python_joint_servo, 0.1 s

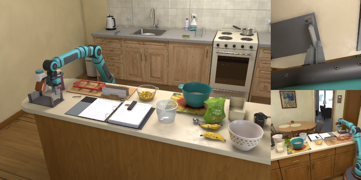R joints -3 22 67 0 91 -2, 872 48 1003, 0 0 -100, -10 100 0, 2. Base. Camera 2072 1459 1851, -78 -45 -44, -49 87 -4
arm.servo_j([-0.059, 0.377, 1.175, 0.002, 1.586, -0.037])
arm.gripper.move(0.002)
base.move(0.000, 0.000, 0.000)

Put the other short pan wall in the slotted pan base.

arm.servo_j([-0.059, 0.372, 1.234, 0.002, 1.531, -0.036])
arm.gripper.move(0.000)
